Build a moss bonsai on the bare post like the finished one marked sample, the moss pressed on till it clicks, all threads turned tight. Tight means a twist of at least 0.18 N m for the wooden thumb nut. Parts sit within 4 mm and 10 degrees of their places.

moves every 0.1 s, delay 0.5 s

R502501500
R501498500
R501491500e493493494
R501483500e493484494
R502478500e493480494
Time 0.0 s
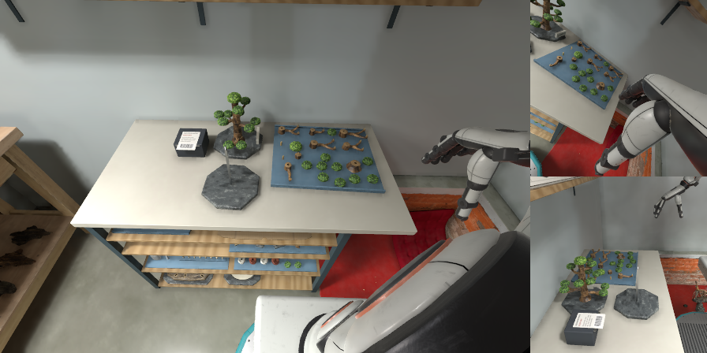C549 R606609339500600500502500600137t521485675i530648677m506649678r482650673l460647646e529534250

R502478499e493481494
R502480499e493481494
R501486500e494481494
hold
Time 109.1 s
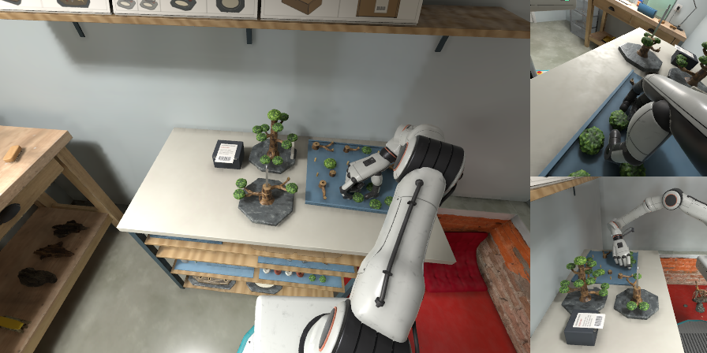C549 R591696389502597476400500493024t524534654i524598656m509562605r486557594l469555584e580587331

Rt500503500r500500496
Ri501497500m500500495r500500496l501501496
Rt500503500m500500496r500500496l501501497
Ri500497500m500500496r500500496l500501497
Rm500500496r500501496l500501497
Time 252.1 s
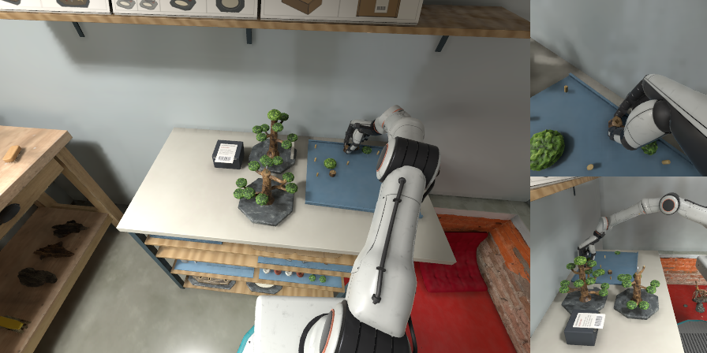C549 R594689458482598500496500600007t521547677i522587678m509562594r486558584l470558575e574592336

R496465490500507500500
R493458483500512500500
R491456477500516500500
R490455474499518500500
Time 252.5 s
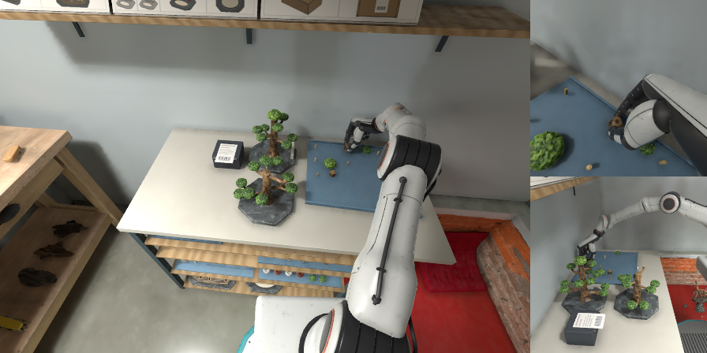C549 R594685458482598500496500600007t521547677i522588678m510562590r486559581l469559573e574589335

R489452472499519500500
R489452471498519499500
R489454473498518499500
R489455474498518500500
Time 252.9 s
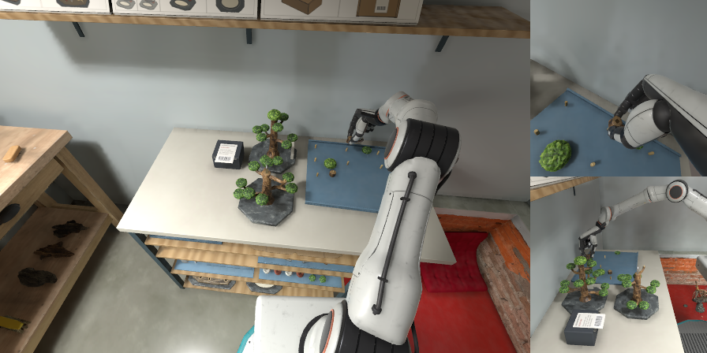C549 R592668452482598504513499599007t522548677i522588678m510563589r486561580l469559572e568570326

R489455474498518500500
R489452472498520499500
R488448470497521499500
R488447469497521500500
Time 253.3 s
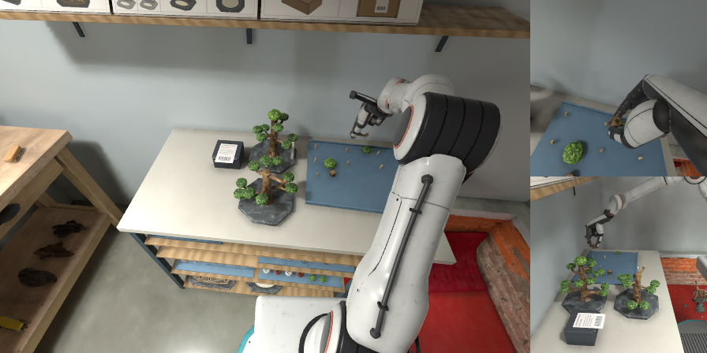C549 R588648440484598510542498591007t522548677i522588678m510563589r486561580l469559572e559550310

R486448469498522500500
R482452467498522499500
R475456464497522499500
R467462461497523500500
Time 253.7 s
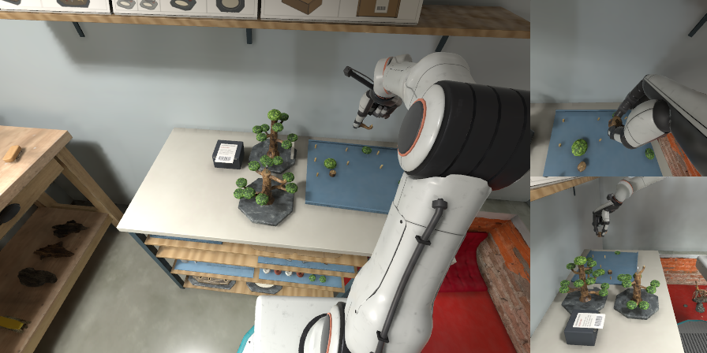C549 R583627428486598514567499574007t522548677i522588678m510563589r486561580l469559572e550540295

R459472459497523500500
R454482459497523500500
R449491460497523501500
R447497461497523501500
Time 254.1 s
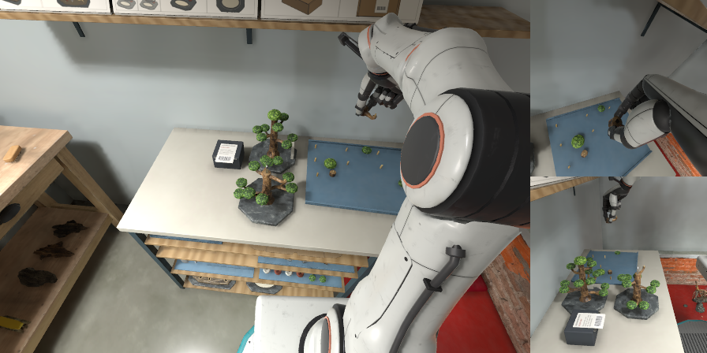C549 R576606414492598518588499548007t522548677i522588678m510563589r486561580l469559572e543535281

R447500462497523501500
R446501462497523501500
R446501462497523501500
R445503463497524502500
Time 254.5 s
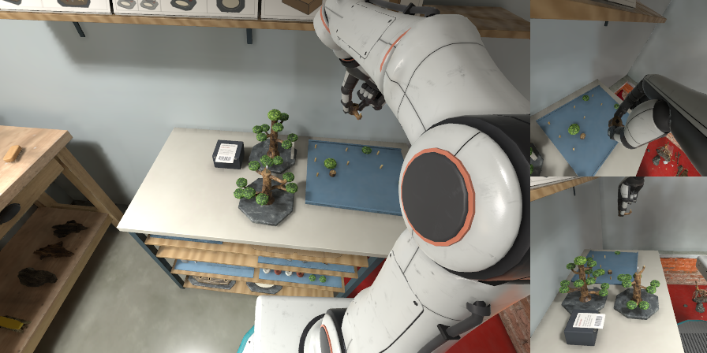C549 R557597396498598520599499514007t522548677i522588678m510563589r486561580l469559572e539533272

R444507466497524502500
R446515474497523502500
R447528487497523502500
R453540501498524501500
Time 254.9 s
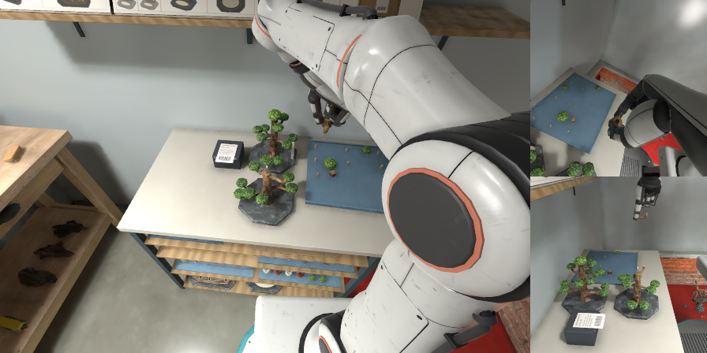C549 R535597379505598520598500479007t522548677i522588678m510563589r486561580l469559572e536533273

R464548517498524501500
R473552526499523502500
R480551530499522503500t503512496m500501500r500501499
R485544528500519503500
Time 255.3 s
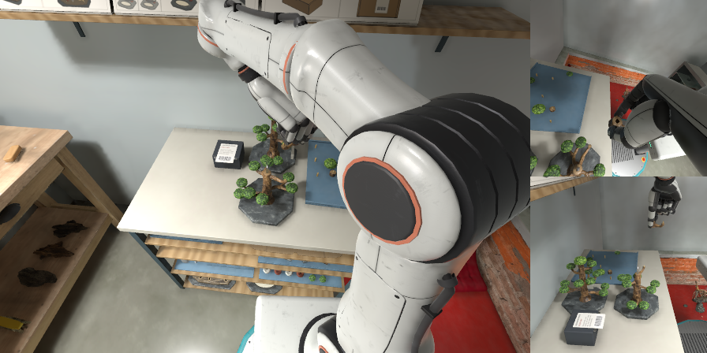C549 R512603368510598516584501445007t522548677i522588678m510563589r486561580l469559572e527536283

R489532521501514502500
R494520512501509502500
R497509506
hold
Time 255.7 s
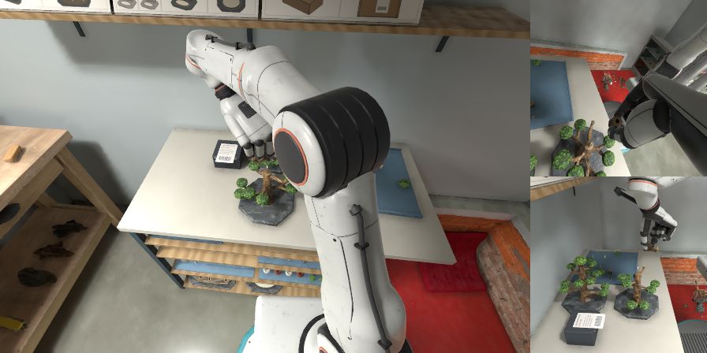C549 R499625377516598510559499419007t522548677i522588678m510563589r486561580l469559572e516549305

hold
hold
hold
Rt500512497i501487497
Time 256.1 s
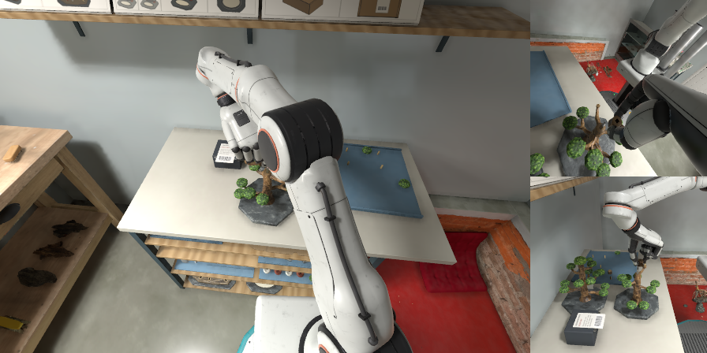C549 R495635383516598507546499411007t523548677i522588678m510564589r486561579l469559572e513558315

R502499499
hold
hold
hold
R505499500500499500500
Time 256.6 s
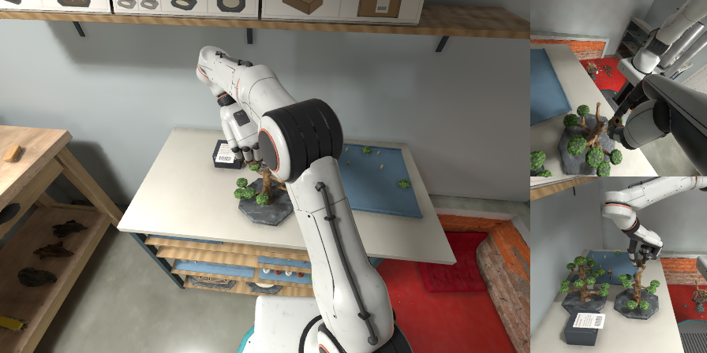C549 R495635383515598508547500411007t523548677i522588678m510564589r486561579l469559572e513558315

R509499500499498500500
R512499501498498499500
R513499502498498499500
R509501501499498499500
R504503499
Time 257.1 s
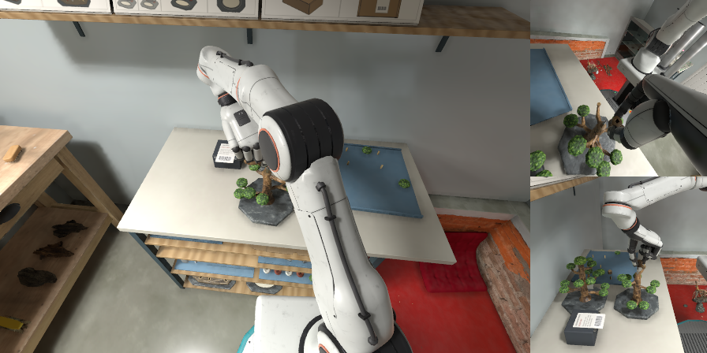C549 R495635383515599508547500412007t522548677i522588678m510564589r486561579l469559572e513557315

R501504498
R500505499
R500507499
R501508499
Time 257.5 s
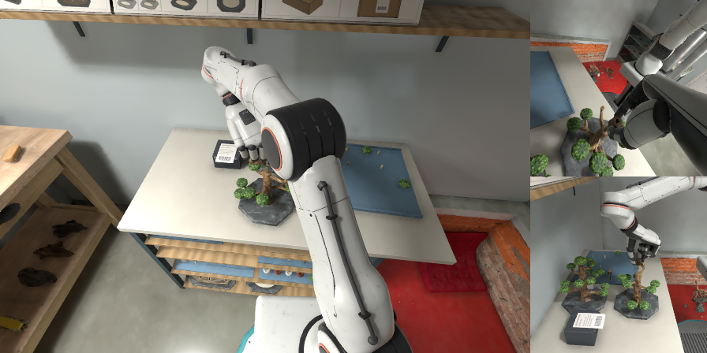C549 R500635384516599506550498413007t522548677i522588678m510564589r486561579l469559572e514558315

R501509498
R501510499t500512497i502486496
R501510499
R501508499
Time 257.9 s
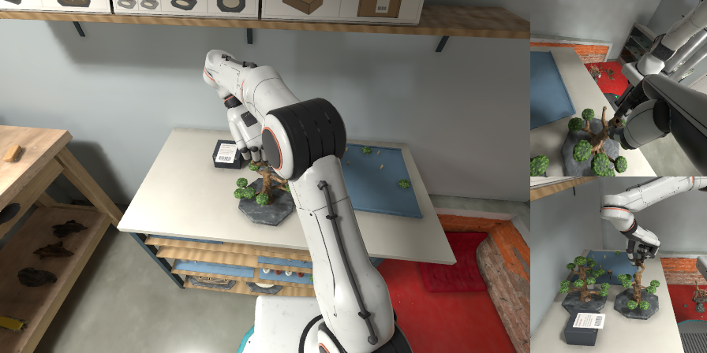C549 R500637384516598506550497413007t522548677i522588678m510564589r486561579l469559572e514558316

hold
R501500499
hold
hold
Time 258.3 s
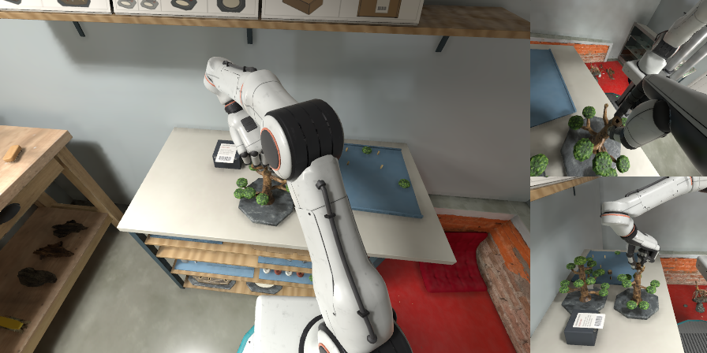C549 R500642384517598506550497413007t522547677i522588678m510564589r486561579l469559572e513559317

R501504499500497500500
R501508499500494500500
R501507498500494500500
R501503498500495501500
R501501499
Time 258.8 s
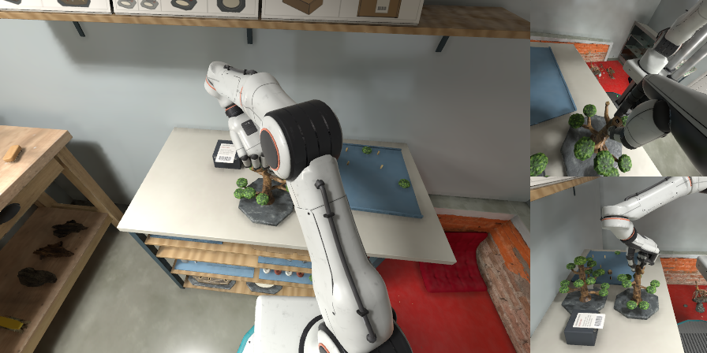C549 R500644384516598506550497413007t522548677i522588678m510564589r486561579l469559572e513559317

hold
hold
Rt500509498i502490497
Rt500503499i501496499
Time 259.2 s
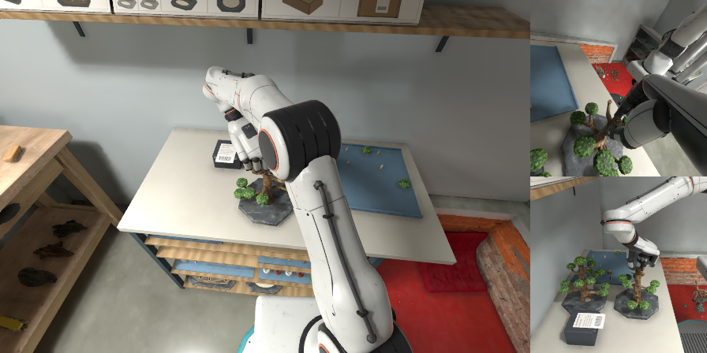C549 R500647384516598507556497417007t522548677i522588678m510564589r486561579l469559572e513559316

Rt500499500i500501500
Rt500498500
Rt500498500i499501500
Rt500498500i499502500
Rt500494500i500504500m500499502r500499502l500499502
Rt500495500m500501506l500499504
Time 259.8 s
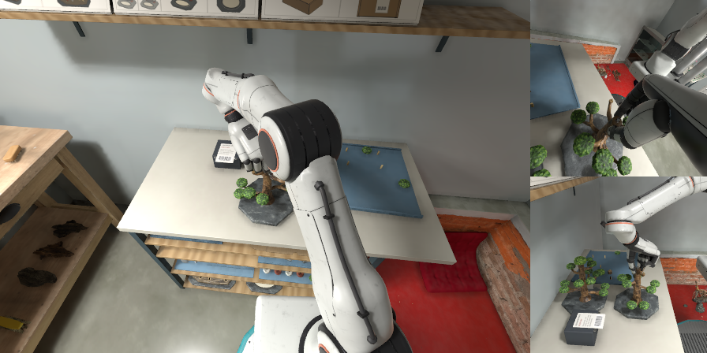C549 R500647384515599507557497418009t522547677i522590679m510564589r486561579l469559572e513558316

Ri500501499m499500507r500497508l500498504
Ri500498499m500496508r500498505l501497508
Rm499498509r500496506
Rm500501506r500497505l501500504
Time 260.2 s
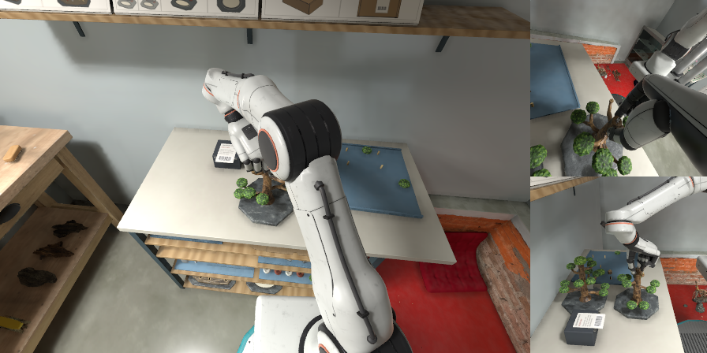C549 R500647384515599507557497418013t522544677i521592679m510564589r486561580l469559573e513558316

Rm499502505r500498504l501500503
Rm500500503r500500503
Rm500500503r500501502
Rm500500502r500501502l500500501
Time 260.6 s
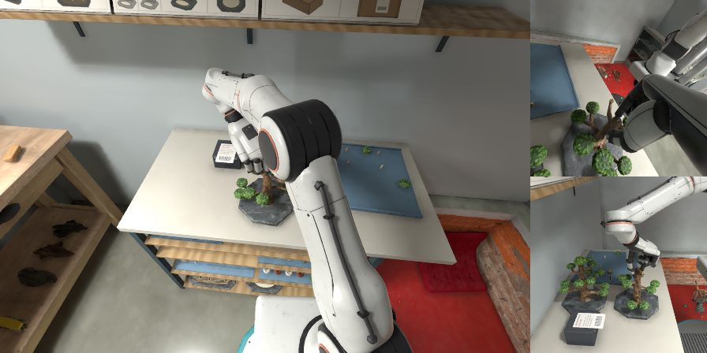C549 R500647384515599507557497418015t522540677i522593678m509560599r486557587l469556581e513558316

R502494499r500501502l500500501
R503490499
Rr500501501
R501498498
hold
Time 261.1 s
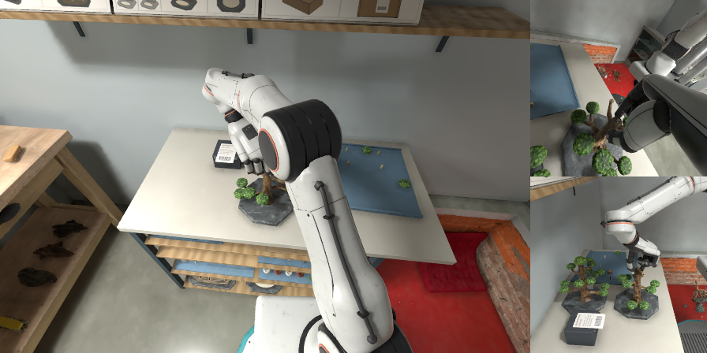C549 R500647384515599507557497418016t522540677i522593678m509562604r486556592l470556584e513558316

hold
hold
hold
Rt499499500i500502501m500500501
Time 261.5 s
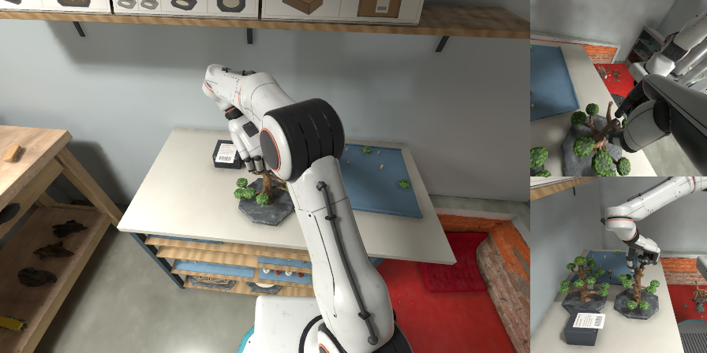C549 R500645384515599507557497418016t522540677i522593678m509562605r486557594l469556584e513558315

Rt499487502i500513502m499501515
Rt499469503i502530504m498513545
Rt500453499i507538501m497551566
Rt501461497i507533498m500582554
Rt501473495i509525495m502572526
Ri506515497m503538504
Rm502513500
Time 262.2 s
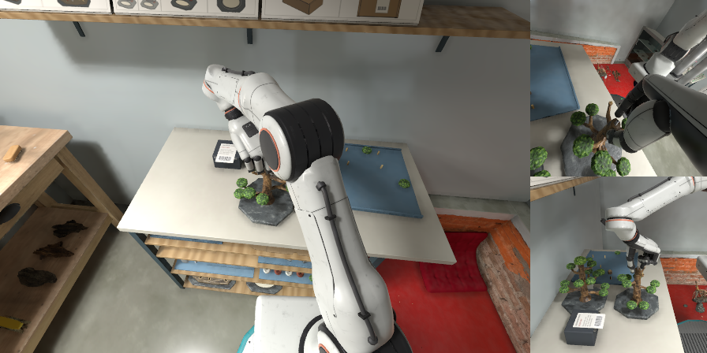C549 R500645384515599507557497418036t521527679i522607681m508562624r486557594l469556584e513558315

Ri501503500m500504500
hold
Ri500501500
hold
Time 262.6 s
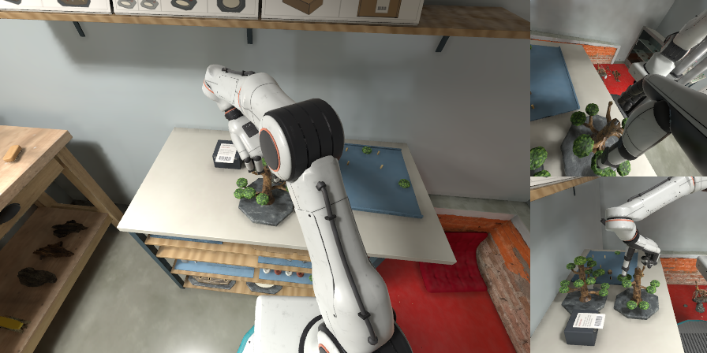C549 R500645384515599507557497418134t522488676i531643678m508642678r486557594l469556584e513558315

hold
R514500498500496500500t500507502i500497501m500499500
R528502498500490501500t500514502i500491501m500493500
R539504497499486502500t500517502i500486501m500488500
R546505498498483502500t500513500i500489500m500489500
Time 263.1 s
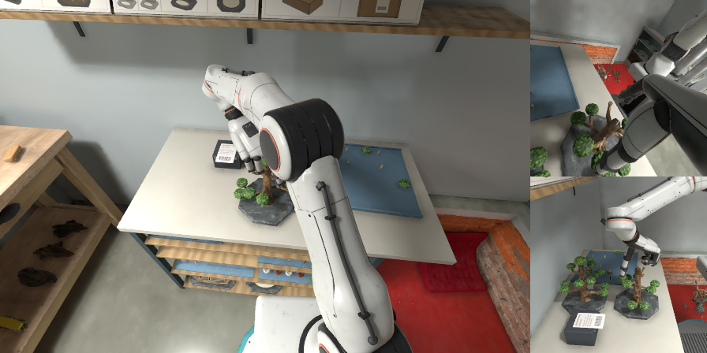C549 R500645384515599507557497418137t522485675i533648677m509649678r486557594l469556584e513558315

R549508501498482502500t499510500i500490500m500488500
R549510505498482502500t499510500i500489500m500488500
R547514510498482502500t500513500i500489500m500488500
R547517515498481501500t500511500i500490500m500488500
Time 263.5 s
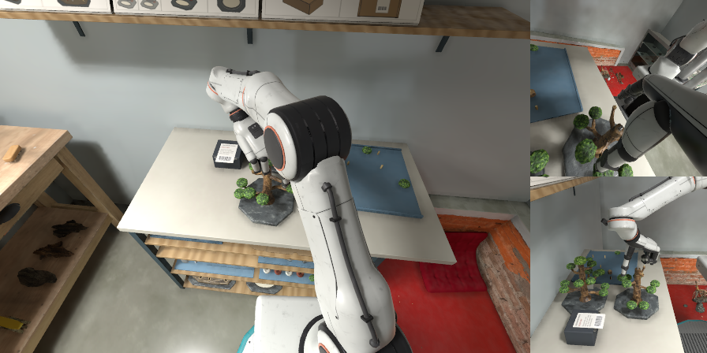C549 R508646384514599509565498424128t522494677i533641679m509645678r486557594l469556584e518553311

R547521520498479501500t500509500i500489500m500488500
R544524525498479501500t500508500i500489500m500488500
R539526529499480500500t500508500i500489500m500488500
R537528533499479500500t500508500i500488500m500488500
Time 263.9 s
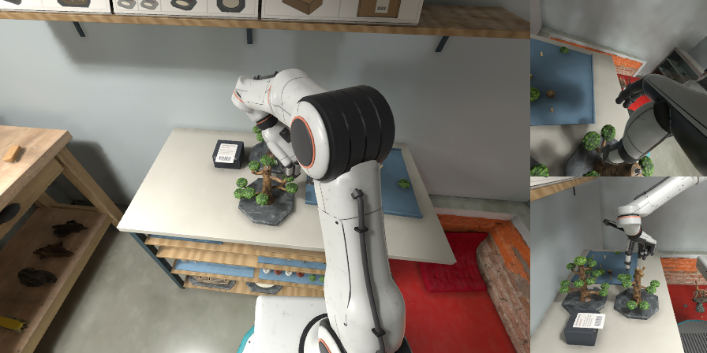C549 R528651386507599508583499445097t521509677i533626678m509629678r486557594l469556584e526547306

R537530535498478500500t500509500i500487500m500488500
R537530535498478500500t500510500i500488500m500488500
R531525530499481500500t500510500i500494500m500495500
R524518523500485500500t500504500i500496500m500495500
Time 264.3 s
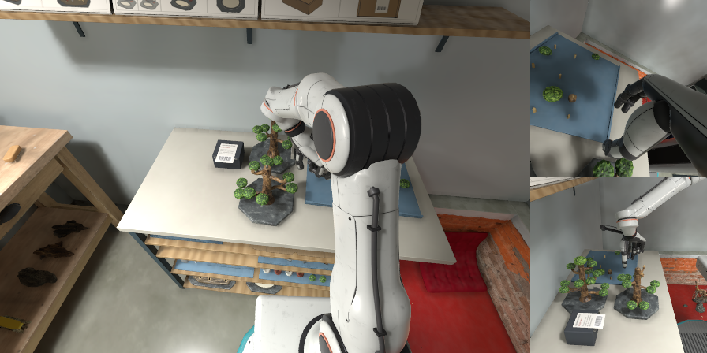C549 R547661397502600505596500473071t521521677i533613678m508614678r486557594l469556584e531549310

R512509512501492499500t500500499m500499500
Rt500503499i500497499m500496499r500500499l501500499
R500498500t500502500i500500499m500499500r499500500l501500500
hold
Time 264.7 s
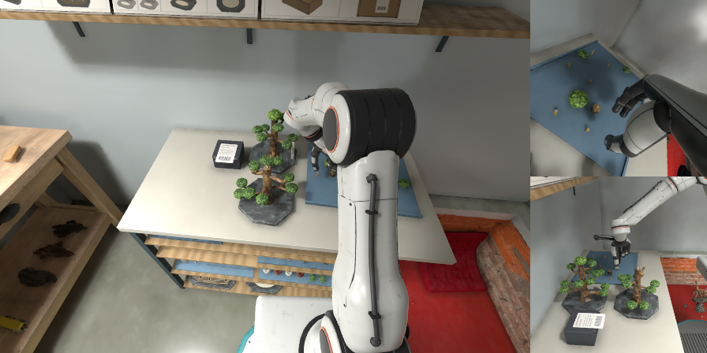C549 R562674412499600500600501505045t521532677i533598678m508599678r486557594l469556584e537555319

R500499500501500500500
hold
R503502500r501500500
R507507502
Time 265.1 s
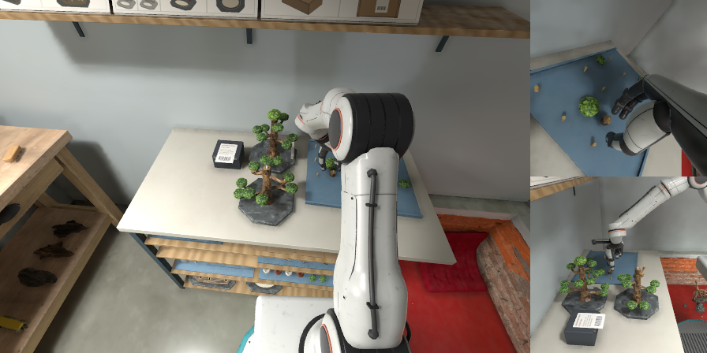C549 R566678416500600499599500515038t521536676i533594678m508595678r486557593l470556584e539557321

R509513504
R510518505
R508519503
R504517501
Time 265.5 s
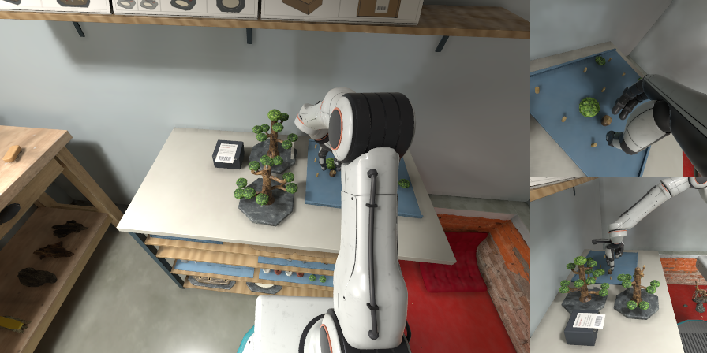C549 R566678417500600500599500515038t521537677i533596677m508596678r485557594l470556584e539557321

R501512500
R500509499
R500505499
hold
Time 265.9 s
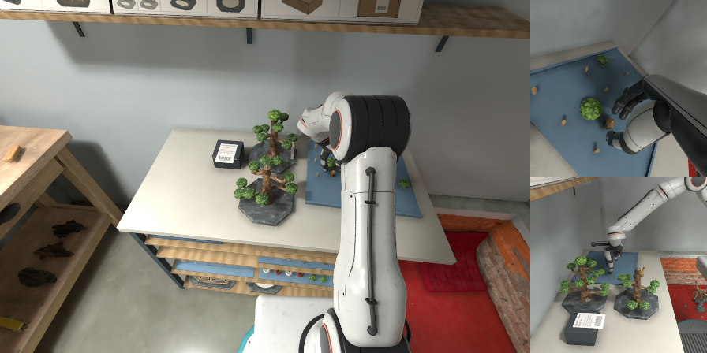C549 R570685419500600500599500515038t521537677i533596677m508596678r486557594l470556584e540562325

hold
Rt500506500i500497501m500494500
hold
Ri500496501m500494500
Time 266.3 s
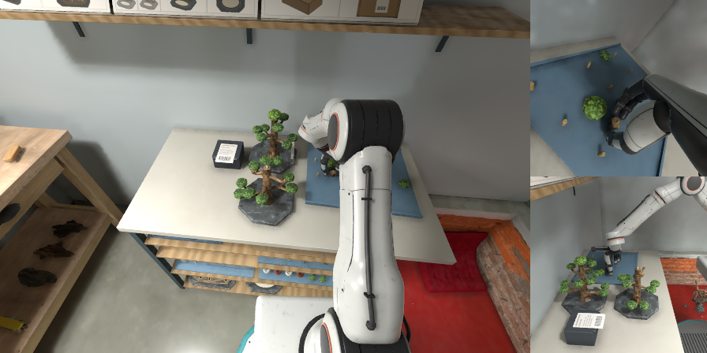C549 R571690419500600500599500515038t521537677i533596677m508596678r486557594l470556584e540564327

Rt500506500i500494500m500494500
Rt500506500i500493500m501494500
Rt500505500i500492500m501494500
Rt500506499i500493499m500494499
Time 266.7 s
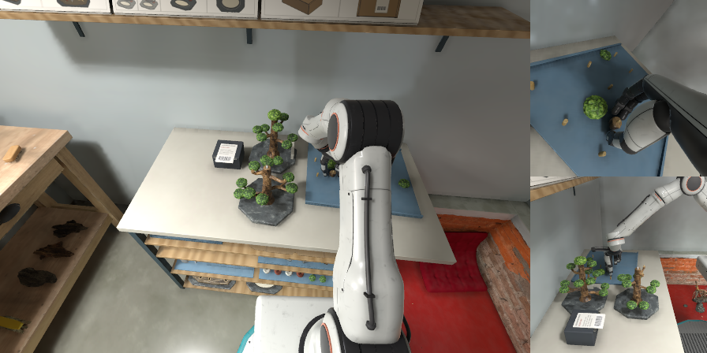C549 R571690419500600500599500515031t521540677i533594678m508591678r486557594l470556584e540564327

Rt500504499i500497499m500498499
Rt501509497i500497498m499497498r499500498l500500498
Rt501514496i499495498m500495497r500500496l500500496
Rt501515496i499494498r500500496l501500496
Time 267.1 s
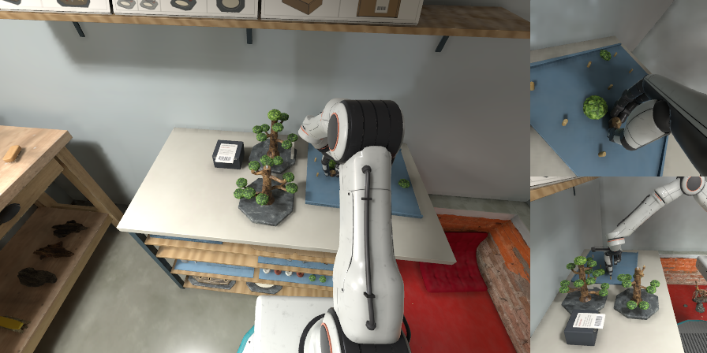C549 R571690419500600500599500515020t521545677i533587679m509585679r486557594l470556584e540563327

Rm500494497r500500496l501501496
Rr500500496l501501496
Rr500500496
Rr500501496l500501497
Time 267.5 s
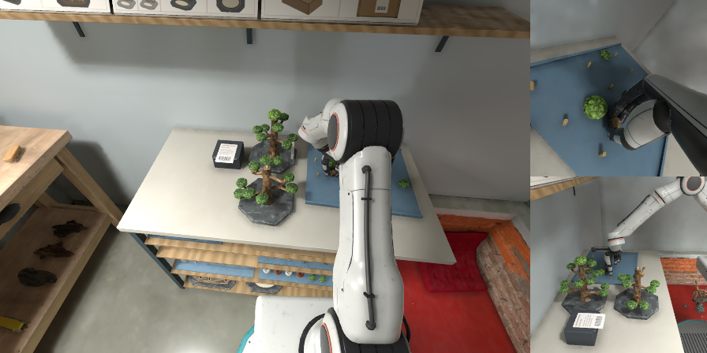C549 R571690419500600500599500515017t522547677i534585678m509584678r486557592l470556583e540564327

R499494499r500501496l500501497
R497482497500499500500
R490471494500494500500t501512496r499501496l500501497
R480468489500488500500
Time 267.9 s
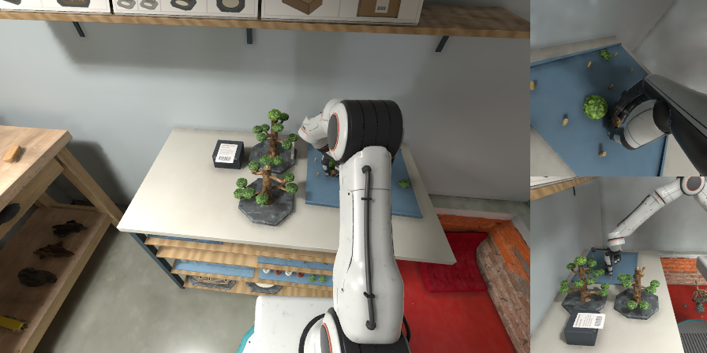C549 R571690419500600500599500515016t522547677i534585678m509584678r486557587l470557578e540564327

R469469485500482500500
R461469481500477500500r500502499l500501499
R457468478500475500500
R455467477500475500500
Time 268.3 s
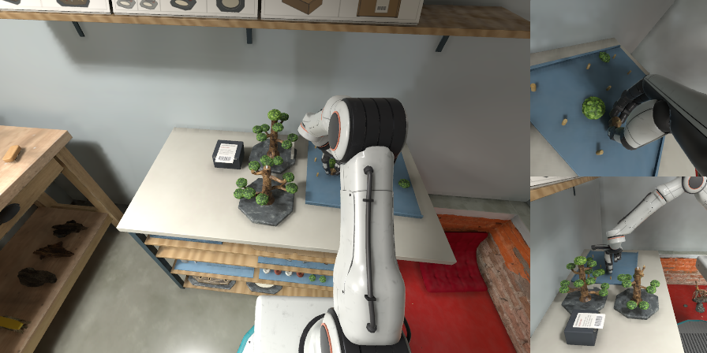C549 R567682418500600500598500522016t522547676i534585678m509584678r486558582l469558574e540559323

R454466477499474501500t500512497i498493498r499502499
R455467478499474501500
R457468478499475501500
R456468478499475502500
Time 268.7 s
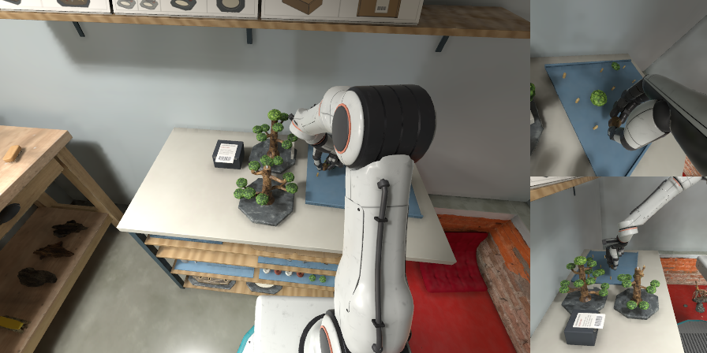C549 R553670410500600501587499549016t522547676i534585678m509584677r486559580l469559573e536546306

R457468478499476502500
R459470479499477501500
R462472482499478501500
R466475484499480502500
